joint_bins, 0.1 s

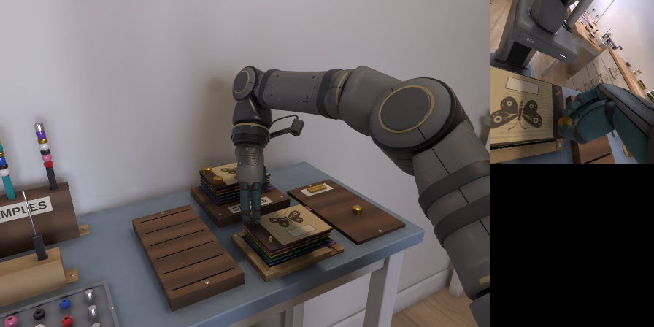R joints 33 58 49 53 -12 107 -129, 497 -37 68, 0 0 -100, -72 69 0, 11, tips 13 26 104, 20 49 105, 5 49 106. Torso joints 425. Base. Camera 48 268 399, 77 -50 -40, -55 -84 -2

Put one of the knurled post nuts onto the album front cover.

128 128 128 129 128 127 128 0 128 128 128 128 128 128 128 128 128 128 128 128 128
